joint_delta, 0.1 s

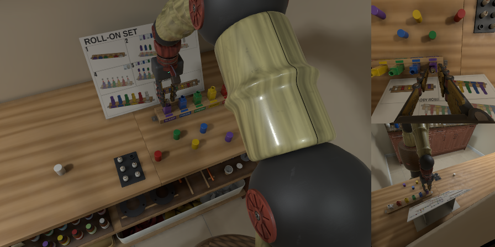R joints -36 30 29 74 1 46 -6, 562 392 104, -1 0 -100, -67 74 1, 27. Torso joints 302. Base. Camera 11 172 796, 55 14 -82, 33 -94 6

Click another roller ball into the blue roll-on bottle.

R495476498515500511505500 B500500500
